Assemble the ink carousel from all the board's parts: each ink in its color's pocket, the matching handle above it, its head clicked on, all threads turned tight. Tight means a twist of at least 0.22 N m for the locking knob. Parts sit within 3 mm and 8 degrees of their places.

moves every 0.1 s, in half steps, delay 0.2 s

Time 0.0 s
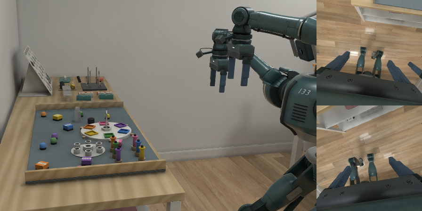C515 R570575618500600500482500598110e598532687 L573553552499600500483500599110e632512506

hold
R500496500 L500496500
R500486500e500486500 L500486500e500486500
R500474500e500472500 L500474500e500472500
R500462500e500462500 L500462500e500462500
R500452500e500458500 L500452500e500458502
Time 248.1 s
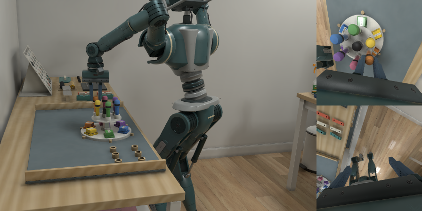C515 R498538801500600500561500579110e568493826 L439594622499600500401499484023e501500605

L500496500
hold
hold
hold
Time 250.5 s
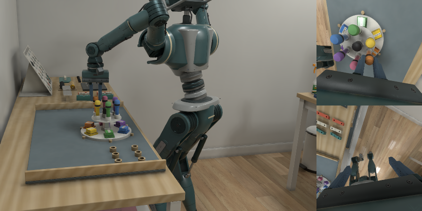C515 R498538801500600500561500579110e568493826 L439593622499600500401499484023e501500605

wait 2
L502502500
L504506499
L502508498
L500508500
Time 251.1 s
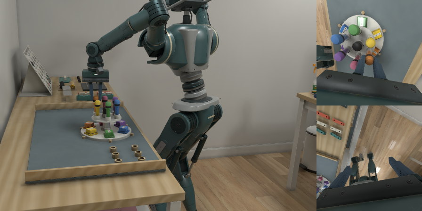C515 R498538801500600500561500579110e568493826 L439594622499600500401499484023e501500605

L500512500
L500516500
hold
hold
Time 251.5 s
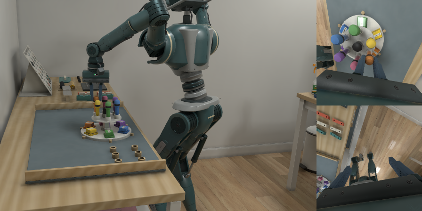C515 R498538801500600500561500579110e568493826 L439594622499600500401499484023e501500605

L500510500
L502504500
L502500500
L500496500
L500496500
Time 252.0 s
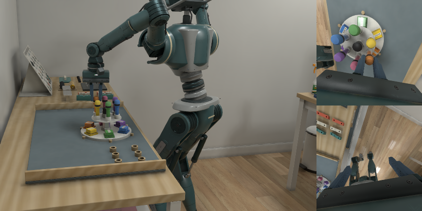C515 R498538801500600500561500579110e568494826 L440594622499600500401499484023e502500605

hold
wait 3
L500502502
L500506502
L500508502
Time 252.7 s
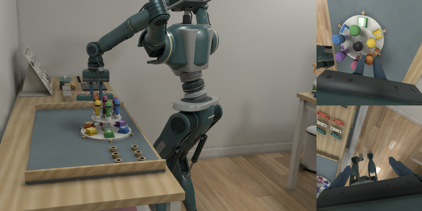C515 R498538801500600500561500579110e568493826 L439594622499600500401499484023e502500605

L500508500
L500510500
L500512500
L500512500
